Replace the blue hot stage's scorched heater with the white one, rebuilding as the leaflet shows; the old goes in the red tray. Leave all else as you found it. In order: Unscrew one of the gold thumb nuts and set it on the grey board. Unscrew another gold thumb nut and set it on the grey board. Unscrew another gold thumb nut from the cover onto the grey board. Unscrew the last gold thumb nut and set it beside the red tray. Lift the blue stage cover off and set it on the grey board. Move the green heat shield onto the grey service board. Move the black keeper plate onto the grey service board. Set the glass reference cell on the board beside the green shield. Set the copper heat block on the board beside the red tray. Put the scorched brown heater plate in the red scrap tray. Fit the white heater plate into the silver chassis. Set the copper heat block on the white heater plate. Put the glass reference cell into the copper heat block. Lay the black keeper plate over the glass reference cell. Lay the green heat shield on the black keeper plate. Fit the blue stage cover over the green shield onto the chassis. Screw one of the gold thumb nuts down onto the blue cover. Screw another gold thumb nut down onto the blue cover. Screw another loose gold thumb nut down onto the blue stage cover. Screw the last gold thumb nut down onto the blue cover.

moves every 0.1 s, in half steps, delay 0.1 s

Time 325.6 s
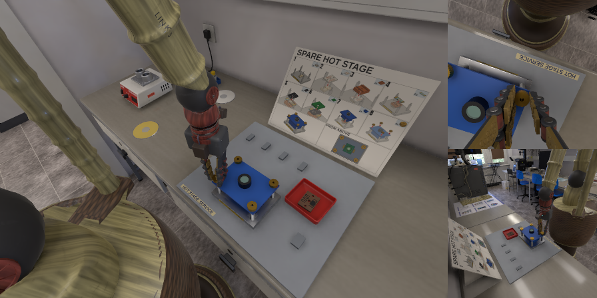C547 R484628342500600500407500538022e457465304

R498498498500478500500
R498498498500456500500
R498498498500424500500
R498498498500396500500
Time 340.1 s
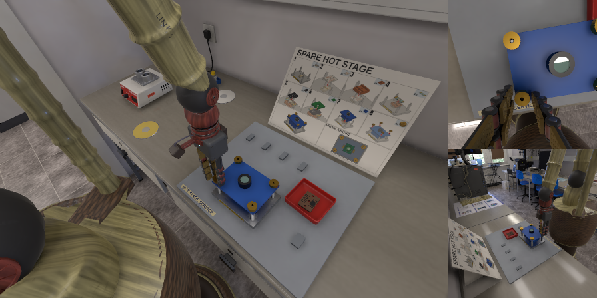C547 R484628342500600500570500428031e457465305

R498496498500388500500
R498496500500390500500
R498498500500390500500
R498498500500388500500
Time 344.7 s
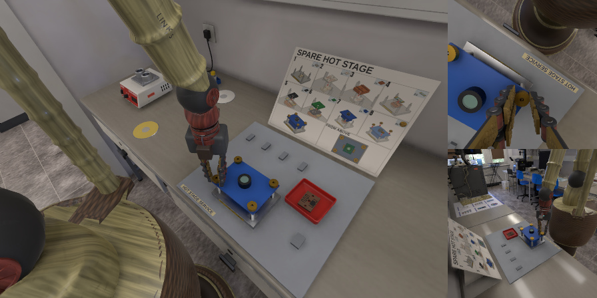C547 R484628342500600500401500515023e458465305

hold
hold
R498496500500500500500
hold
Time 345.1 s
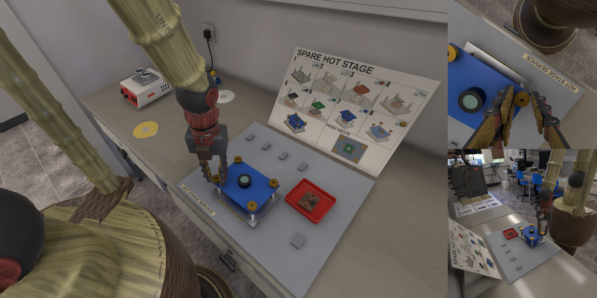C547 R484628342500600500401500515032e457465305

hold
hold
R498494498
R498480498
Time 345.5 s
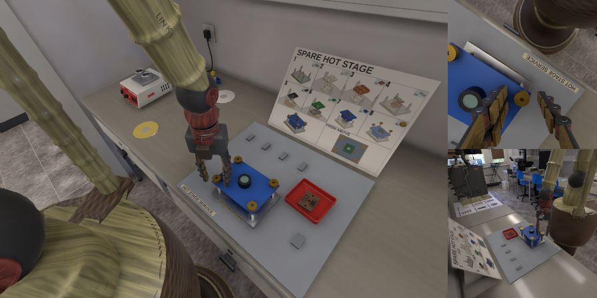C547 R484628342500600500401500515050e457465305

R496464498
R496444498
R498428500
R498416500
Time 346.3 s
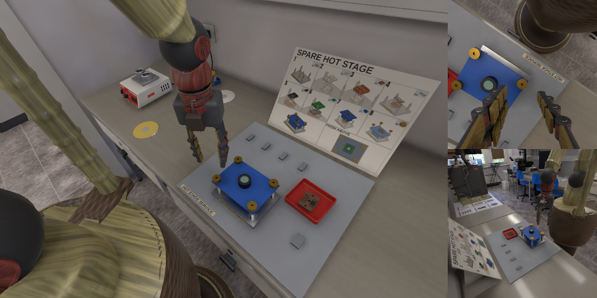C547 R484604341501600501401500515050e444453288

R500464500
R498480500
hold
hold
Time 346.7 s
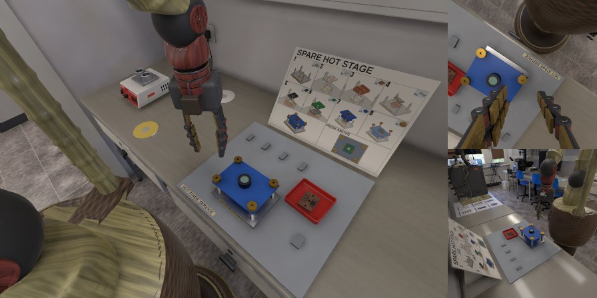C547 R484596342500600500401500515050e441451283

R498498498
hold
hold
hold
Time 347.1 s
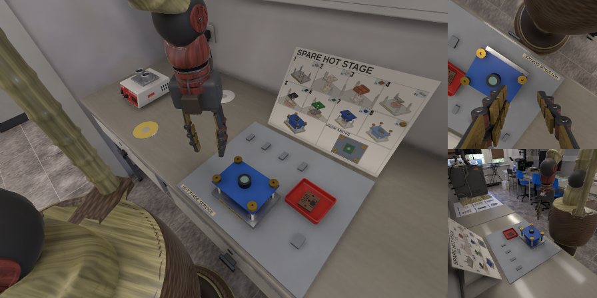C547 R484596342500600500401500515050e441451283

hold
hold
hold
hold
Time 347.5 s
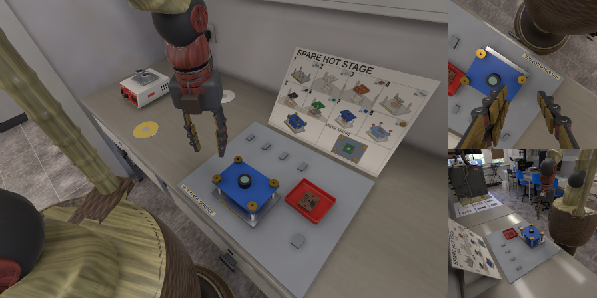C547 R484596342500600500401500515050e441451283

done
